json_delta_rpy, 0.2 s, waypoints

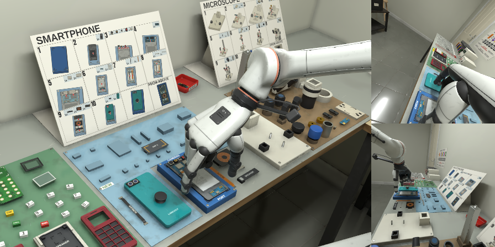R 350 370 71, -1 -1 -100, -18 98 -1, 78, tips 21 -2 177, 21 133 178, 8 62 105, -14 57 93, -31 56 84. Base. Camera -299 764 740, 74 -36 -57, -36 -93 11

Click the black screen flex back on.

{"arm": {"position": {"x": 2.7, "y": 34.9, "z": 3.7}, "rotation": {"roll": 0.1, "pitch": -0.4, "yaw": -15.3}, "grip": 0.41, "thumb": {"thumb_x": 0.0, "thumb_y": 17.0, "thumb_z": -0.2}, "index": {"index_x": 0.0, "index_y": -11.0, "index_z": 0.0}, "middle": {"middle_x": 0.0, "middle_y": 0.0, "middle_z": 0.1}, "ring": {"ring_x": -0.1, "ring_y": 0.6, "ring_z": -0.8}, "little": {"little_x": 0.3, "little_y": 0.0, "little_z": 0.0}}, "base": {"forward": 0.4, "left": -0.5, "turn_left": 0.0}}
